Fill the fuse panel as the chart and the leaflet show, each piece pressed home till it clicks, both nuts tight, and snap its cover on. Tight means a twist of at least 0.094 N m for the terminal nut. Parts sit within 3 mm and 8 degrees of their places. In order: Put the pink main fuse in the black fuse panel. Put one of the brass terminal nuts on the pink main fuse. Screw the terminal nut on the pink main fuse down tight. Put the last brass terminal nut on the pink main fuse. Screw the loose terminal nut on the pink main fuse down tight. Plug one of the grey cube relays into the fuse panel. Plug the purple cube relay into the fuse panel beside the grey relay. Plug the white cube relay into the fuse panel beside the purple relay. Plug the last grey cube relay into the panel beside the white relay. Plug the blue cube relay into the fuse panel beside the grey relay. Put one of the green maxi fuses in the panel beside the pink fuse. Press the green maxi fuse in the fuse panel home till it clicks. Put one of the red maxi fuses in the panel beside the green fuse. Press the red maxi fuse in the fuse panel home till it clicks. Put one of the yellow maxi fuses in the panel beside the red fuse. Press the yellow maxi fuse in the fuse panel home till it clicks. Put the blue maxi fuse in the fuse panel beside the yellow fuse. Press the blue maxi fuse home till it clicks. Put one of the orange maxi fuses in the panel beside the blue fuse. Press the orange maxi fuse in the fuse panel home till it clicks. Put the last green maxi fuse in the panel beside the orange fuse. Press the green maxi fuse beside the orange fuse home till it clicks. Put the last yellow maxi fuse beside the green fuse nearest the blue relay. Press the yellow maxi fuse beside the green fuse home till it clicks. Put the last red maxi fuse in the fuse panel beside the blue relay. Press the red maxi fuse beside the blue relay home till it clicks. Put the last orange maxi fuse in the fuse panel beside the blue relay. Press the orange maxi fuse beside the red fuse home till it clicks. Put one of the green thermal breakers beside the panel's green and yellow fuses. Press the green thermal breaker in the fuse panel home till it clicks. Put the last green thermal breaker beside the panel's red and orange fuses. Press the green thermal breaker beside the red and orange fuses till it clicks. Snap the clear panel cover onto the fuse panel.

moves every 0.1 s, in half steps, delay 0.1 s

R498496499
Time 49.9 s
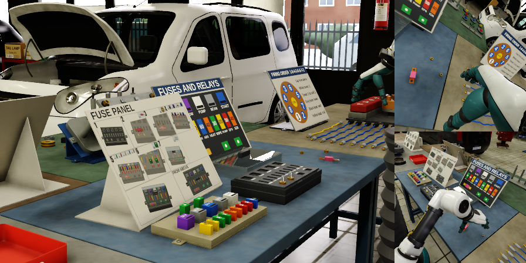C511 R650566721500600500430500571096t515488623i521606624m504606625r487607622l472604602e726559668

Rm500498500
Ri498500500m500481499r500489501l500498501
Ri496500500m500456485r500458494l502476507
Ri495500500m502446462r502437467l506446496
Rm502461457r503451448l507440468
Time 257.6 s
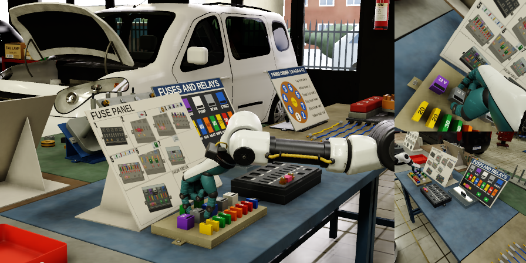C511 R504608541500600500415500553016t515525624i516570625m506544574r490540566l478539560e603561513

Rt499503500i499497500
hold
Rt500503500i500497500
R503494497r500500499
R503476497t502511497i502489497m500500497r500500497l501501498
R502454499t502518494i503482494
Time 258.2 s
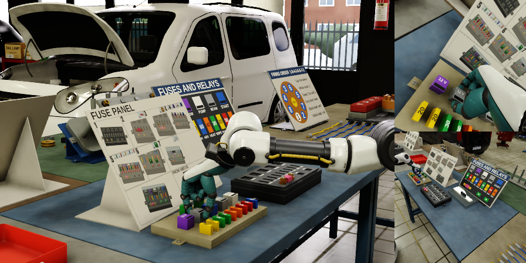C511 R504607541500600500415500553013t515528624i515568625m506543574r490540566l478539560e604561513

R503430503t502519494i503481494m500500497r500500497l501500497
R510420512t502520494i502481494m500500497r500500497l500500497
R523432541m500500497r500500497
R538456572m500500497r500500497l500500498
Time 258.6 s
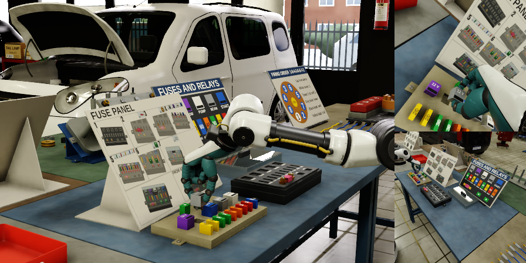C511 R505594543500600500415500553011t515529624i516567625m507544570r490540562l479540556e603561515

R545480591m500500497r500500497l501501498
R547488595
R547494595m500500497r500501498l500501498
R548496592
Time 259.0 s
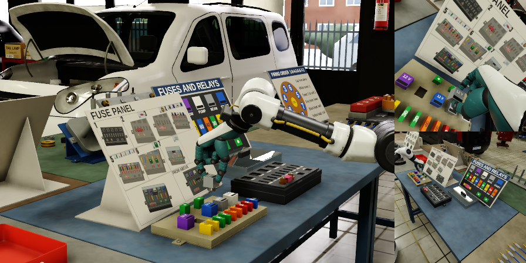C511 R514590562500600500415500553011t515529624i515567625m507544566r490540559l479540554e609565528

R548496592m500500497r499501498l500500498
R548496592
R547494595
R547496595m500501499r500502499l500501499
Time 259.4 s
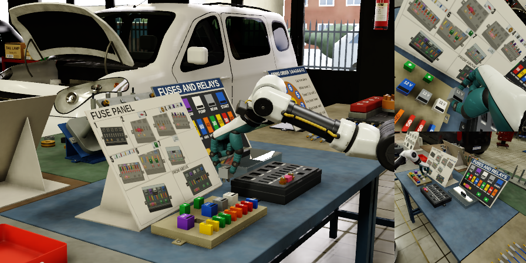C511 R523591581500600500415500553011t515529624i515567625m507544563r490541557l479541552e616566543

R547496595
R548498592
R544504585
R538516574
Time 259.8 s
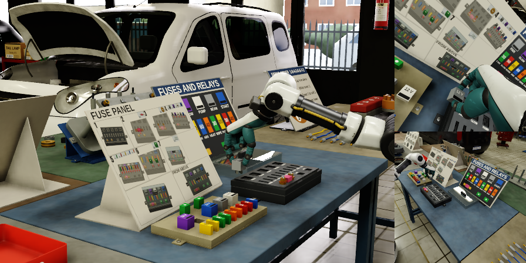C511 R532591601500600500415500553011t515529624i515567625m507545562r490543556l478542551e624564557

R527528548
R514536521
R505526503
hold
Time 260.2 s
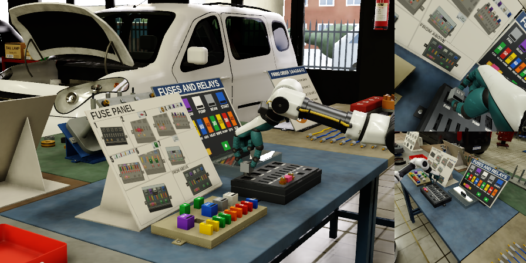C511 R536598610500600500415500553011t515529624i515567625m507545562r490543556l478542551e627564560

hold
hold
R503494497502500501500
R503492497502498501500
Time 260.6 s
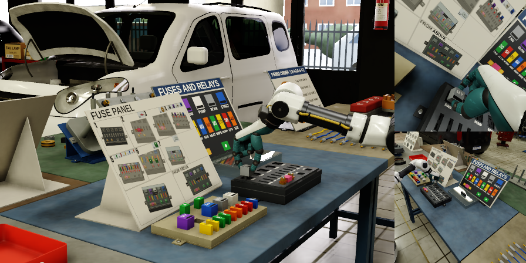C511 R536598610500600500415500553011t515529624i515567625m507545562r490543556l478542551e627564560

R501496498t501519493
R501504498
R501512498
R503516497
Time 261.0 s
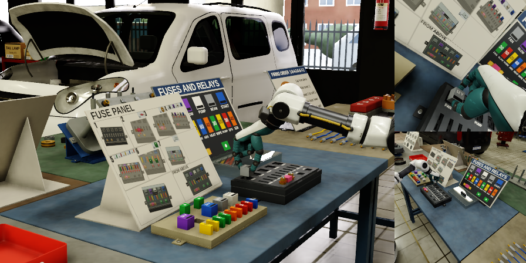C511 R536599610500600501415499553011t515529624i515567625m507545562r490543556l478542551e627564559

R503520497
R503526497
R501530498
R503534497
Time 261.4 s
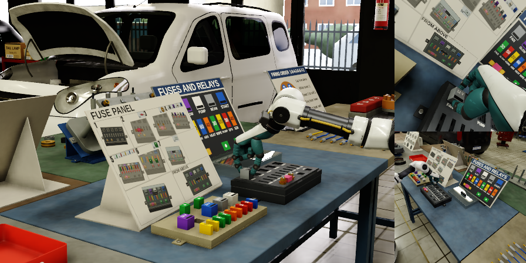C511 R536601610499600502415498553011t515530623i515566624m507545562r490543556l478542551e627565559

R501534498
R504526499
R503510497
R503494497
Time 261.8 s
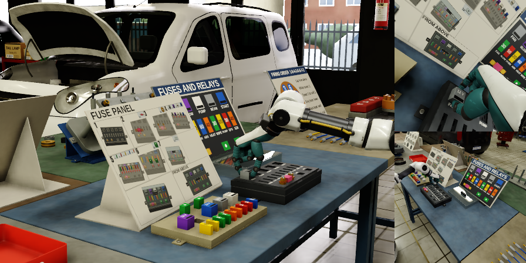C511 R536602610498600502415498552011t515529623i515566624m507545562r490543556l478542551e627565559

R501492498
hold
R503494497
hold
hold
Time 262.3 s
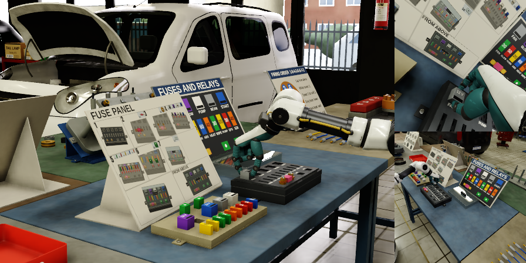C511 R536602610499600501415499553012t515528623i515566625m507545562r490543556l478542551e627565559

Rt501510498i502491498
Rt500499500i500499500
R501492498t500498500i500502500
R501488498t500496500i500504500
R500472492
R495456483t500496500m500500501
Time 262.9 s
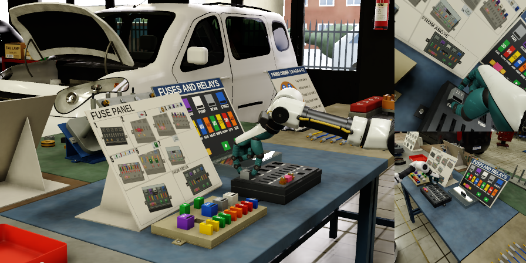C511 R536600609500600501415499553018t515525624i515570625m507545562r490543556l478542551e627565559

R480456454t500497500i500502500m500499505r500499502l500499501
R465468425t500497500m500498507r500498506l501498505
R455482403t500498501i499502501m500499507r500499505l500498504
R451490396i500501501m500500506r500499503
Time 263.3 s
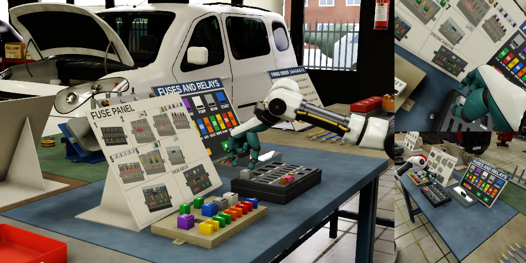C511 R530594597499600501415499553021t515521624i515572625m507543569r490541561l478540555e622566552

R452496393i500501500m500501504r500498503l500499504
R450496394m500500502r500498503
R453496395m500500502r500499503l501500504
R451496396498502501500
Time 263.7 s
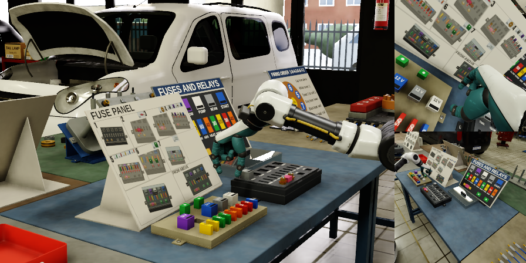C511 R519594575500600501415499553022t515521625i515573625m507543574r490539564l478539559e613567536

R451496396r500501501
R450498394r500501501
R452498393r500501501
R452496393500500500500
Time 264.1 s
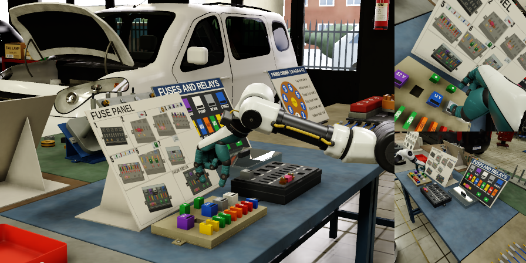C511 R509594554500600500415500553023t515521625i515573625m507543574r490540566l479539560e605563521

R451498396
R452506399
R463528417
R474546441
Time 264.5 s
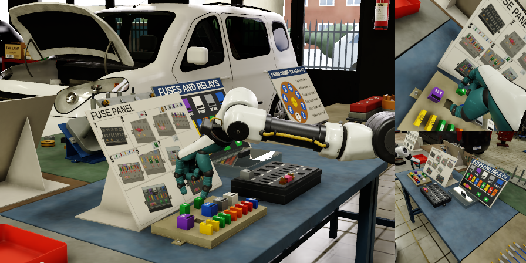C511 R499596534500600500415500553023t515521625i515573625m507543574r490540566l479539560e599555509

R489554468500500500500
R497544488
R504528499
hold
